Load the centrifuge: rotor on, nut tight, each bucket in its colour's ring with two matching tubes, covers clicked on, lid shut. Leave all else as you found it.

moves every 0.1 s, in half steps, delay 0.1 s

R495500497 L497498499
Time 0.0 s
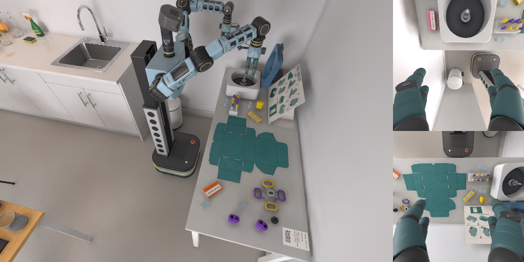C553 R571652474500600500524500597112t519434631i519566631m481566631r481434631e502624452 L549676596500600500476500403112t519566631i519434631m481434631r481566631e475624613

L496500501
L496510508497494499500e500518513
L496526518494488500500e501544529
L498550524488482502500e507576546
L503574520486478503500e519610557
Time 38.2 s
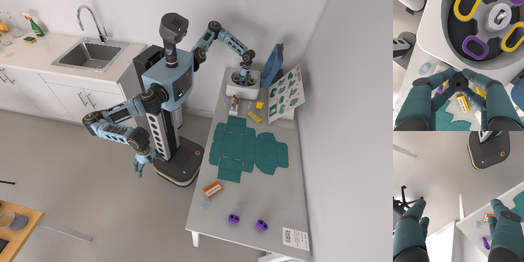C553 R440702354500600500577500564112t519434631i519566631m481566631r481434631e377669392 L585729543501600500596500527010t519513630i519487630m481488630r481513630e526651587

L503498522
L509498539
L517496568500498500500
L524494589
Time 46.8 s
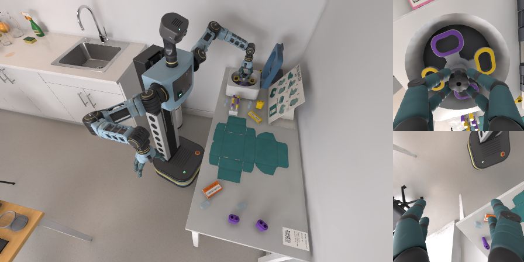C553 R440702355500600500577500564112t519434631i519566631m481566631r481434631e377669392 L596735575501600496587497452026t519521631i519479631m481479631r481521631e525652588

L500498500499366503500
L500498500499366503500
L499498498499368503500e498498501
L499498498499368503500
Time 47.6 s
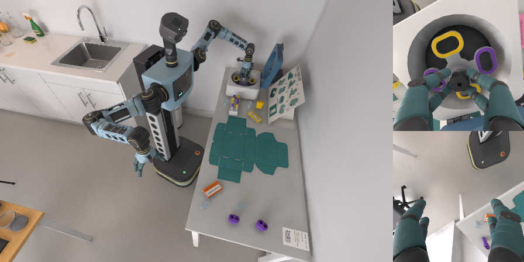C553 R440702355500600500577500564112t519434631i519566631m481566631r481434631e377669392 L596735575503600498552500585026t519521631i519479631m481479631r481521631e525650587

L500498500499366503500
L498498501499368503500e504500499
L499498503499368503500
L499498503499368503500
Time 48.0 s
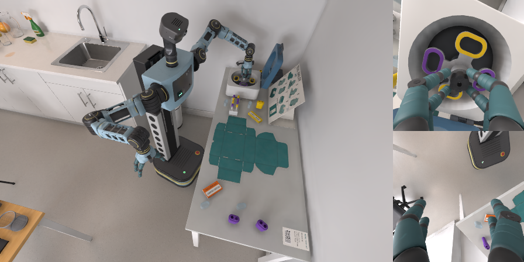C553 R440702355500600500577500564112t519434631i519566631m481566631r481434631e377669392 L596735575502600499479501598026t519521631i519479631m481479631r481521631e526649587

L499500503499376503500
L498500501499392503500
L500498500499420503500
hold
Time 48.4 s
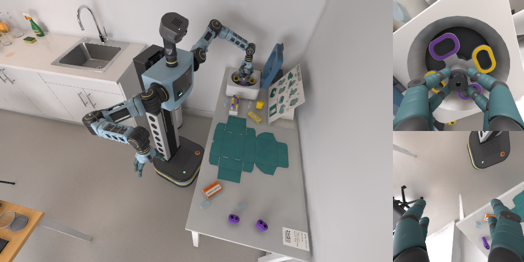C553 R440702355500600500577500564112t519434631i519566631m481566631r481434631e377669392 L596735575501600500422501562026t519521631i519479631m481479631r481521631e526649587

L500498500500480500500
hold
L497500499
hold
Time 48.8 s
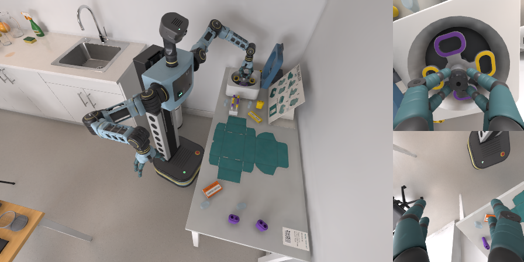C553 R440702355500600500577500564112t519434631i519566631m481566631r481434631e377669392 L596735575500600500414500551026t519521631i519479631m481479631r481521631e527649586

hold
Lt500495500i500505500m500506500r500494500
Lt500497500i500501500m500502499r500497499
Lt500495499i500508498m500509497r500491497
Lt500496500i500504500m500505500r500495500
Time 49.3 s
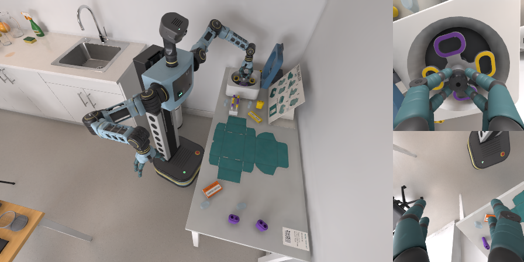C553 R440702355500600500577500564112t519434631i519566631m481566631r481434631e377669392 L596735575500600500414500551020t519518631i519481631m481482631r481518631e527649586

Lm500503501
Lt500497501i500498501m500497501r500503501
Lt500496500
Lt500497500i500500501m500501499r500499499
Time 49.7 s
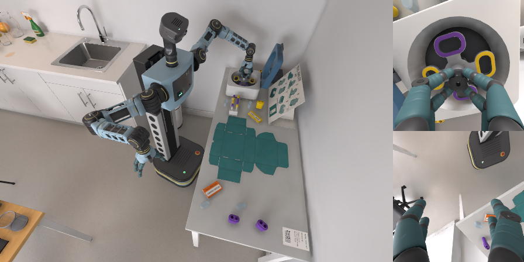C553 R440702355500600500577500564112t519434631i519566631m481566631r481434631e377669392 L596735575501600500414500551014t519514631i519484631m481483631r481516631e526649586

Lt500497498i500507498m500509497r500491497
Lt500496497i500511496m500513496r500488496
L500498500500504500500t500495497r500489496
L500498500500522500500t499494498i500510496m500512496r500488496
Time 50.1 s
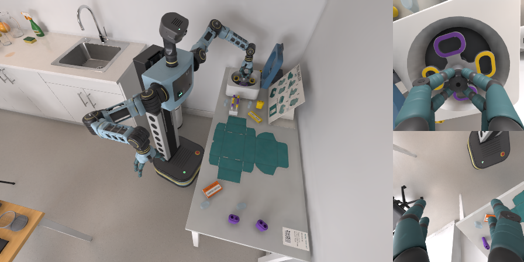C553 R440702355500600500577500564112t519434631i519566631m481566631r481434631e377669392 L596735575500600500414500551010t519513630i519486630m481485630r481514630e527649586

L498498501500544500500t499493498i500512496m500513495r500486495
L498498501500578500500
L498498501500604500500i500512495m500513495
L500498500500622500500t500493497r500486494e497510503
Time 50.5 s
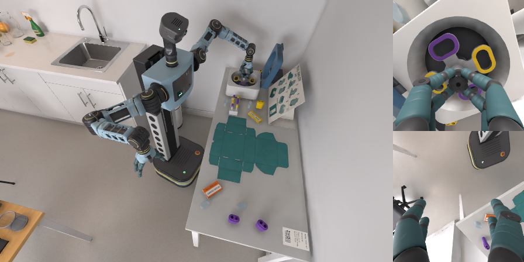C553 R440702355500600500577500564112t519434631i519566631m481566631r481434631e377669392 L596735575500600500432500574009t519512630i519487630m481486630r481514630e527649586

L500498500500630500500t500492496i500514494m500516494r500483493
L500498500500632500500t500490496i500516493m500517493r500481492
L500498500500634500500t499490496i500517492m500519492r500480491
L500498500500634500500
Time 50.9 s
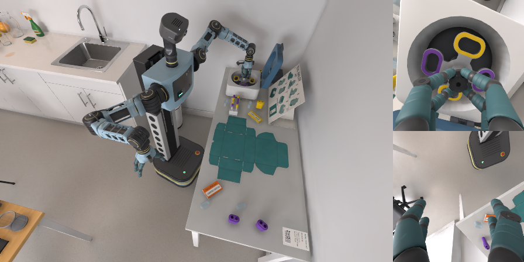C553 R440702355500600500577500564112t519434631i519566631m481566631r481434631e377669392 L596735575500600499499501600008t519511630i519487630m481487630r481513630e526650587

L500498500500634500500
L499498498500634500500
L499498498500632500500
L499498498502632499500
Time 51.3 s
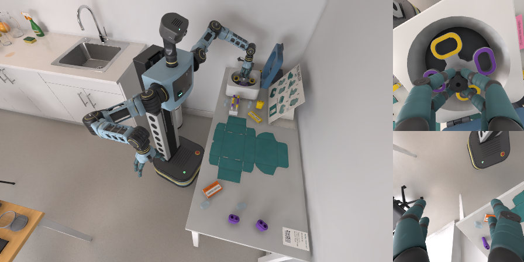C553 R440702355500600500577500564112t519434631i519566631m481566631r481434631e377669392 L596735576500600499569501573008t519511630i519487630m481487631r481513630e526651587

L499498498502632499500
L499498498500634500500e497508503
L499498498500634500500
L499498498500634500500
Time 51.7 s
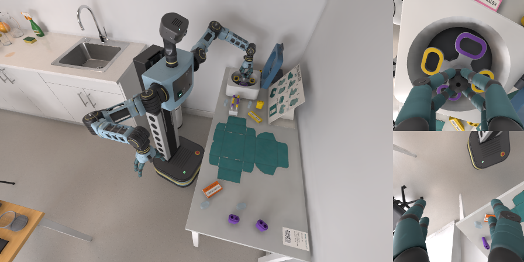C553 R440702355500600500577500564112t519434631i519566631m481566631r481434631e377669392 L596735576499600500600501505007t519511630i519487630m481487631r481513630e526651587

L499498496500634500500
L499498496500634500500
L497498497500632500500
L497498497499632498500
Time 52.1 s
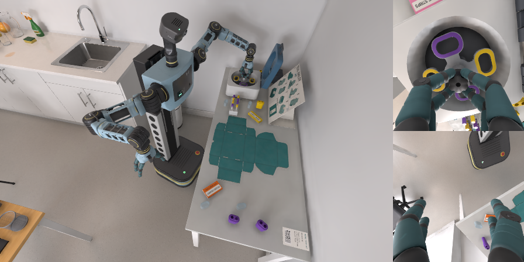C553 R440702355500600500577500564112t519434631i519566631m481566631r481434631e377669392 L596735575499600500576501434007t519511630i519487630m481487631r481513630e526652587

L497498497499632498500
L497498497500634500500
L497498499500634500500e497508503
L497498499500634500500
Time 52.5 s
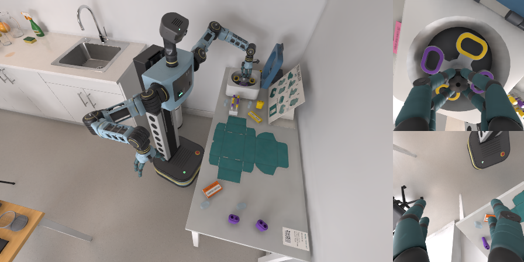C553 R440702355500600500577500564112t519434631i519566631m481566631r481434631e377669392 L596735575500600500510500400007t519511630i519487630m481487631r481513630e526652587

L497498499500634500500
L497498499500634500500
L497498499500632500500
L497498499500632500500
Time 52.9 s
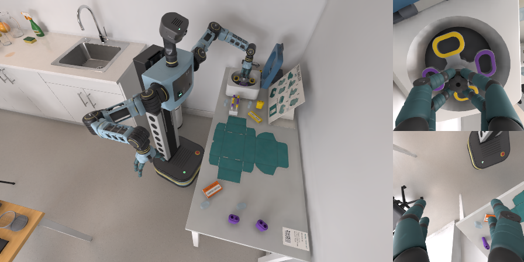C553 R440702355500600500577500564112t519434631i519566631m481566631r481434631e377669392 L596735575500600501438500422007t519511630i519487630m481487631r481513630e526653588

L498498501500630500500t499492496m500519490r500480490
L498498501500616500500
L498498501498596501500
L498498501498562501500
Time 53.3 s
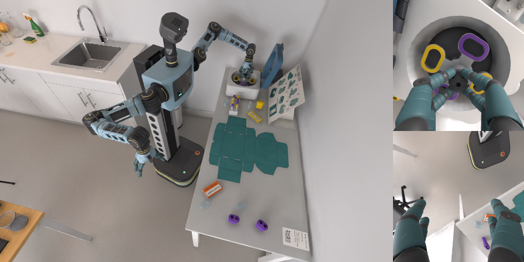C553 R440702355500600500577500564112t519434631i519566631m481566631r481434631e377669392 L596735575500600501402500481007t519511629i519487630m481487630r481513630e525653588

hold
L498498501500512500500
hold
hold
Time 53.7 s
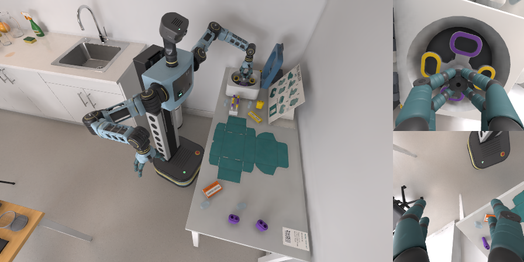C553 R440702355500600500577500564112t519434631i519566631m481566631r481434631e377669392 L596735575500600500400500501008t519511629i519487630m481487630r481513630e525653588

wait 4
L496496501
hold
hold
hold
Lt500494498i500512495m500515494r500484493
Lt500498499i500504498m500505498r500495498
Lt500501500i500499500m500499500r500501500
Lt500503500i500497500m500497500r500503500
L498498501t500505500i500496500m500496500r500505500
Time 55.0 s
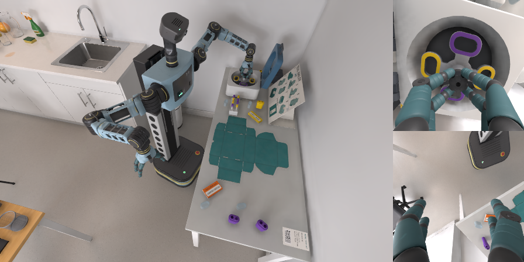C553 R440702355500600500577500564112t519434631i519566631m481566631r481434631e377669392 L596735575500600500400500502010t519512630i519486630m481485631r481514630e525653588

Lt499508501i500494500m500494500r500507500
Lt499507501i500494500m500494500
Lm500497500r500503500
L500500500500496500500i500498500
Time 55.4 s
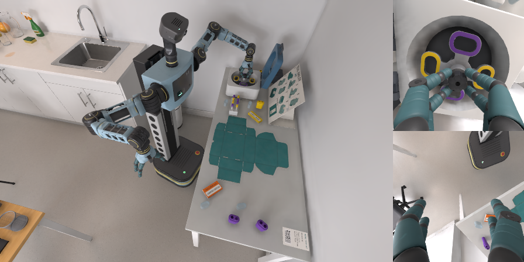C553 R440702355500600500577500564112t519434631i519566631m481566631r481434631e377669392 L596735575500600500400500502023t519519630i519480631m481480631r481520631e525653588

L498498501500478500500
L497498499500456500500
L497498499500422500500e496502501
L499500498500396500500
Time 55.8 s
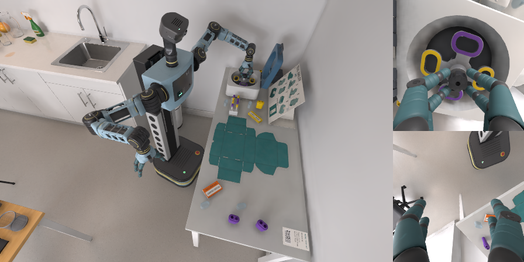C553 R440702355500600500577500564112t519434631i519566631m481566631r481434631e377669392 L596735575500600500400500491027t518521631i519478631m481478631r481521631e525653588

L500500500500378500500
L500500500500370500500
L500498500502366499500
L498498501502366499500
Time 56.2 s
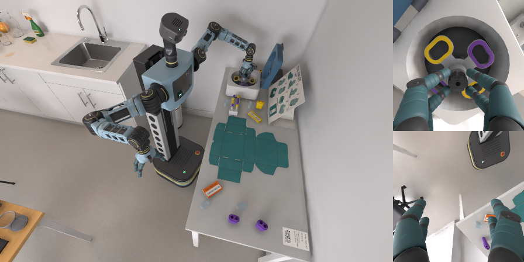C553 R440702355500600500577500564112t519434631i519566631m481566631r481434631e377669392 L596735575500600500425500434027t518521631i519478631m481478631r481521631e525653588

L500498500502366499500
L499500498500368500500e500500500
L500500500500368500500
L500500500499368498500
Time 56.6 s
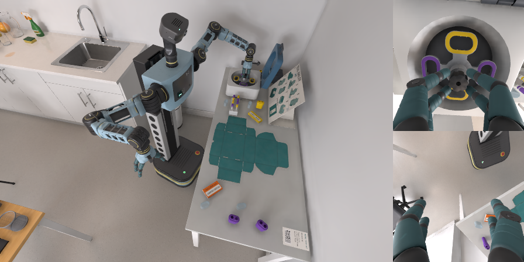C553 R440702355500600500577500564112t519434631i519566631m481566631r481434631e377669392 L596735575500600501492501400027t518521631i519478631m481478631r481521631e526652588

L498500501500366500500
L498498501500366500500
L498498501500366500500e500500500
L500498500500366500500
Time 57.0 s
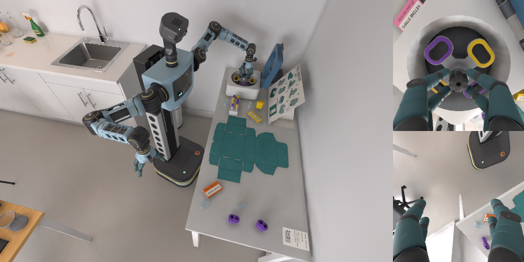C553 R440702355500600500577500564112t519434631i519566631m481566631r481434631e377669392 L596735575499600500564500423027t518521631i519478631m481478631r481521631e526652587

L500500500500366500500
L500500500500368500500
L498500501502368499500
L498498501502368499500
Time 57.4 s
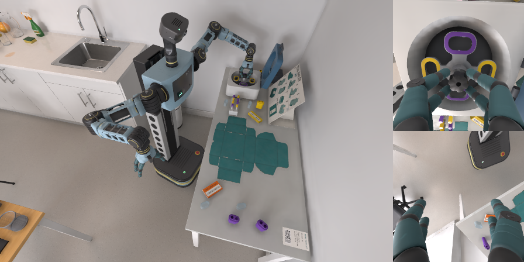C553 R440702355500600500577500564112t519434631i519566631m481566631r481434631e377669392 L596735575500600500599500488027t518521631i519478631m481478631r481521631e526652587

L498498501500366500500
L498498501500366500500e498500501
L498498501500366500500
L498500501500366500500
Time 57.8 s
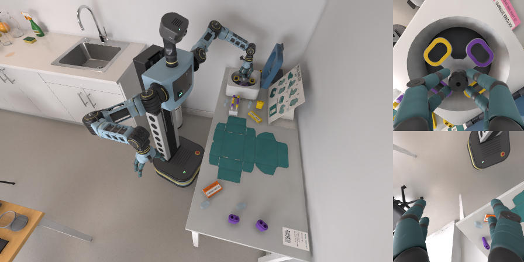C553 R440702355500600500577500564112t519434631i519566631m481566631r481434631e377669392 L596735576500600500580500560027t518521631i519478631m481478631r481521631e526651587

L498500501500366500500
L498498501500368500500
L497498499500368500500
L497498499500368500500
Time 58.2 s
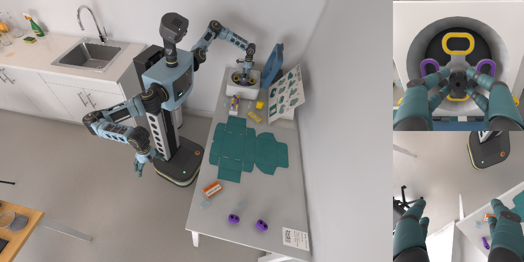C553 R440702355500600500577500564112t519434631i519566631m481566631r481434631e377669392 L596735576500600500516500599027t518521631i519478631m481478631r481521631e526650587

L499500498500366500500e502500499
L500500500499368498500
L498500501499384498500
L498500501500404500500
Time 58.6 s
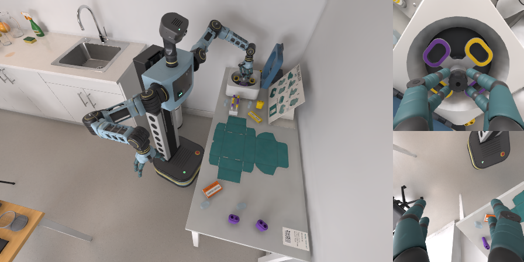C553 R440702355500600500577500564112t519434631i519566631m481566631r481434631e377669392 L596735575500600500443500582027t518521631i519478631m481478631r481521631e526650587

L497498499500438500500
hold
hold
hold
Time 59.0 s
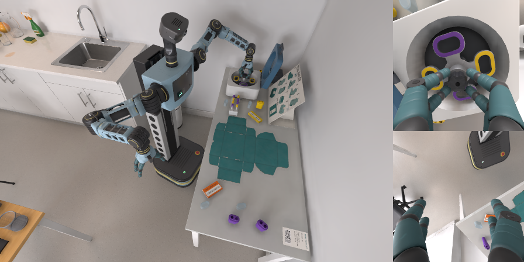C553 R440702355500600500577500564112t519434631i519566631m481566631r481434631e377669392 L596735575500600500414500551027t518521631i519478631m481478631r481521631e527649586

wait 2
Lt500489500i500511500m500511500r500489500
hold
Lt500495500i500505500m500505500r500495500
Lt500499499i500504498m500505498r500496498
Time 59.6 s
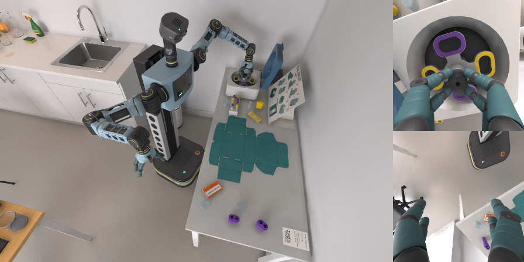C553 R440702355500600500577500564112t519434631i519566631m481566631r481434631e377669392 L596735575500600500413500550014t518514631i519484631m481484631r481515631e526649586

Lt500495497i500511495m500512495r500490495
Lt500493496i500513494m500514493r500488494
L498500501500510500500t500494497i500511495m500513494
L498498501500532500500
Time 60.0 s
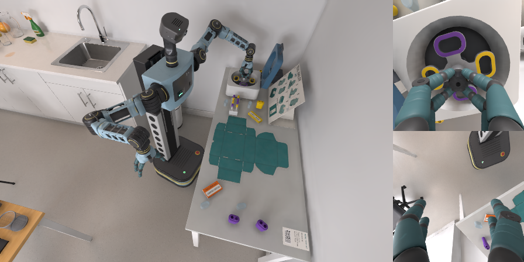C553 R440702355500600500577500564112t519434631i519566631m481566631r481434631e377669392 L596735575500600500414500550010t519513630i519486630m481486630r481513630e527649586

L498498501500562500500m500511496
L498498501500594500500i500511496m500511495r500488495
L498498501500616500500m500512495
L498498501500626500500t500494498i500512495m500513495r500487495
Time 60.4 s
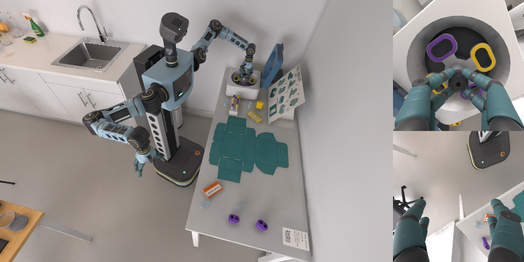C553 R440702355500600500577500564112t519434631i519566631m481566631r481434631e377669392 L596735575500600500438500578010t519513629i519486630m481486630r481514630e527649586

L498498501500632500500t500492497i500514494m500515494r500485494e497508503
L498498501500632500500t500491496i500516493m500517492r500483492
L498498501500634500500
L498498501500634500500
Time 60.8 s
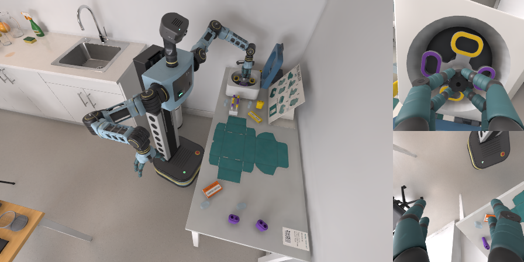C553 R440702355500600500577500564112t519434631i519566631m481566631r481434631e377669392 L596735575500600499508500600009t519512629i519487630m481487630r481513630e526650587

L498498501500634500500
L498498501500634500500
L498498501500634500500
L498498501500634500500
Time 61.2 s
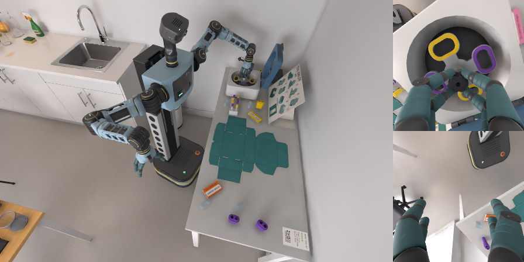C553 R440702355500600500577500564112t519434631i519566631m481566631r481434631e377669392 L596735575500600499575501566009t519512629i519487630m481487630r481513630e526651587

L497498499500632500500e497508503
L497498499500632500500
L497498499499634498500
L497498499499634498500
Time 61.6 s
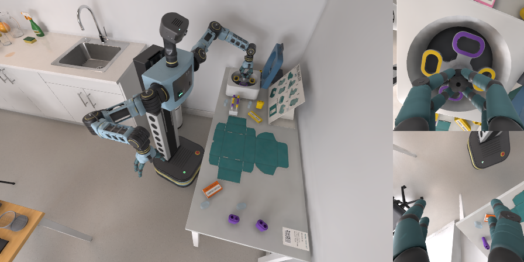C553 R440702355500600500577500564112t519434631i519566631m481566631r481434631e377669392 L596735575499600500600501497009t519512629i519487630m481487630r481513630e526652587

L497498499499634498500
L497498499500634500500
L497498499500634500500
L497498499500634500500
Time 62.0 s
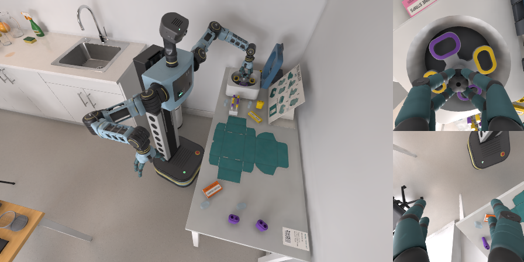C553 R440702355500600500577500564112t519434631i519566631m481566631r481434631e377669392 L596735575499600500569500428009t519512629i519487630m481487630r481513630e526652587

L497498499500632500500
L497498499500632500500e497508503
L497498499500634500500
L497498499499634498500
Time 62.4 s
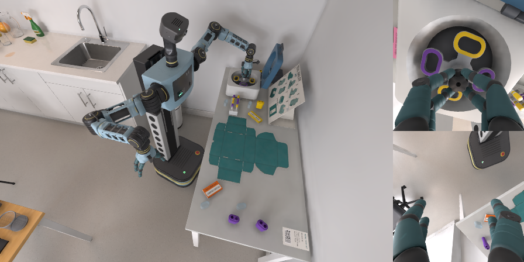C553 R440702355500600500577500564112t519434631i519566631m481566631r481434631e377669392 L596735575500600500501500400009t519512629i519487630m481487630r481513630e526653588

L497498499500634500500t499493497i501516492m501515493r501483492
L498498501500634500500
L498498501500634500500
L496498501500634500500
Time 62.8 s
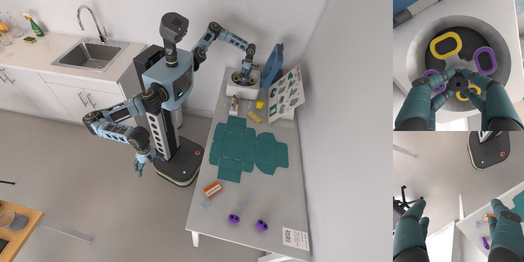C553 R440702355500600500577500564112t519434631i519566631m481566631r481434631e377669392 L596736575500600501431500428009t519512629i519487629m481487630r481513629e525653588

L496498501500624500500
L498498501500608500500
L498498501500578500500
L497498499500546500500
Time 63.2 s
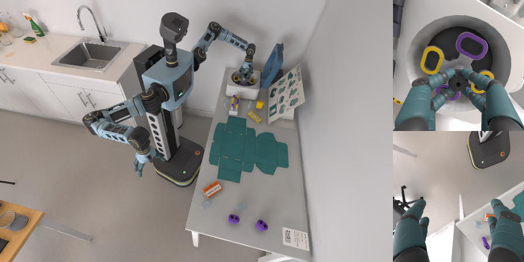C553 R440702355500600500577500564112t519434631i519566631m481566631r481434631e377669392 L596736575500600500401500488009t519512629i519487629m481487630r481513629e525653588

hold
hold
Li501516493m501516493r501483492
hold
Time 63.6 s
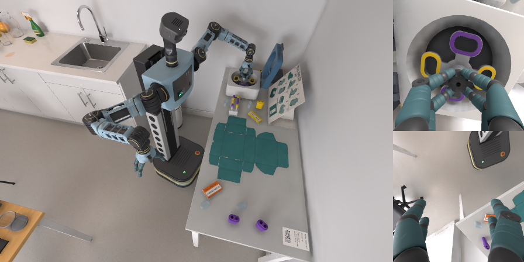C553 R440702355500600500577500564112t519434631i519566631m481566631r481434631e377669392 L596736575500600500400500502009t519512629i519487629m481487630r481513629e525653588

Lt499495498i501512495m501512495r501487494
Lt500498499i500504498m500504498r500496498
Lt500501500i500499500m500499500r500501500
Lt500503500i500497500m500497500r500503500
L498498501t500504500i500497500m500497500r500504500
L498498501
Li500498500m500498500r500502500
